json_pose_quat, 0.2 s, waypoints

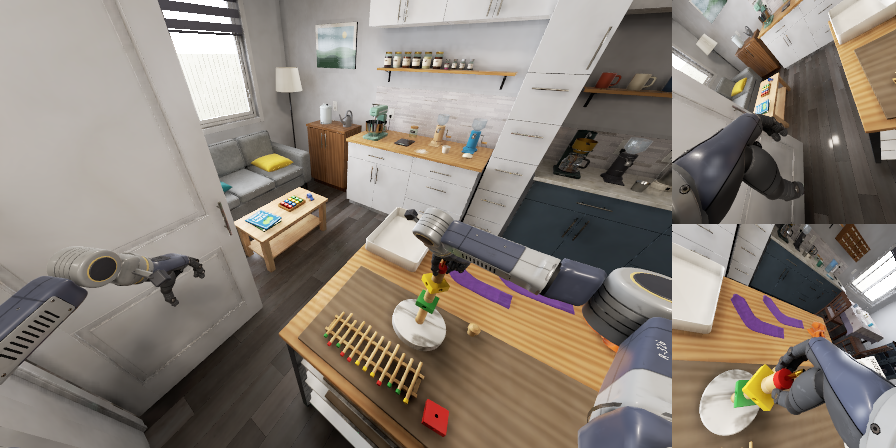R 568 -311 1199, 0 0 -100, 39 -92 0, 22, tips 14 28 124, 25 65 125, 6 64 125, -10 43 56, -22 41 51. L 496 401 1212, 2 3 -100, -98 20 -1, 74, tips 15 -2 124, 24 -91 125, 7 -91 126, -10 -40 66, -21 -39 60. Base. Head 0 37. Camera 121 1 1711, 79 0 -61, 0 -100 0
{"right": {"position": [0.568, -0.311, 1.199], "rotation": [0.001, 0.980, 0.198, 0.001], "gripper": 0.022, "thumb": [0.014, 0.028, 0.124], "index": [0.025, 0.065, 0.125], "middle": [0.006, 0.064, 0.125], "ring": [-0.010, 0.043, 0.056], "little": [-0.022, 0.041, 0.051]}, "left": {"position": [0.496, 0.401, 1.212], "rotation": [0.016, -0.632, 0.775, 0.005], "gripper": 0.074, "thumb": [0.015, -0.002, 0.124], "index": [0.024, -0.091, 0.125], "middle": [0.007, -0.091, 0.126], "ring": [-0.010, -0.040, 0.066], "little": [-0.021, -0.039, 0.060]}, "base": [0.000, 0.000, 0.000], "head": [0.001, 0.650]}

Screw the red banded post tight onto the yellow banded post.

{"right": {"position": [0.568, -0.312, 1.200], "rotation": [0.001, 0.979, 0.203, 0.001], "gripper": 0.007, "thumb": [0.018, 0.042, 0.121], "index": [0.023, 0.058, 0.123], "middle": [0.006, 0.058, 0.123], "ring": [-0.011, 0.043, 0.055], "little": [-0.021, 0.041, 0.051]}, "left": {"index": [0.024, -0.092, 0.125], "little": [-0.022, -0.039, 0.059]}}
